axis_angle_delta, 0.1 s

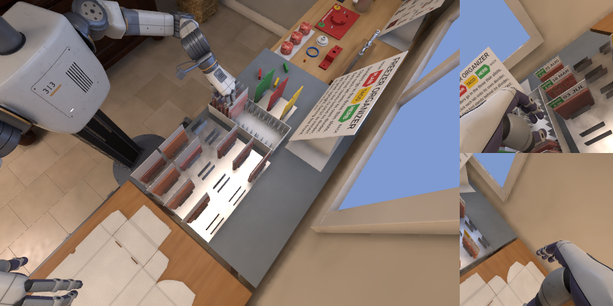R 450 -401 465, 0 0 -100, 100 0 0, 96, tips 15 -12 123, 21 106 124, 4 106 125, -13 107 122, -28 104 102. L 541 211 222, 5 -2 -100, -96 26 -6, 15, tips 15 -32 125, 24 -62 126, 7 -62 125, -10 -40 66, -21 -39 60. Base. Camera 730 -208 906, -12 33 -94, 93 37 1

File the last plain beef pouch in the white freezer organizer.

right position: 0.0 0.0 0.0
left position: -2.3 -6.1 0.1; rotation: 0.39 0.64 -0.66 1.6; gripper: 1.5; thumb: 0.0 0.0 0.0; index: 0.0 -0.1 0.0; middle: 0.0 0.0 0.0; ring: 0.0 0.0 0.0; little: 0.0 0.0 0.0
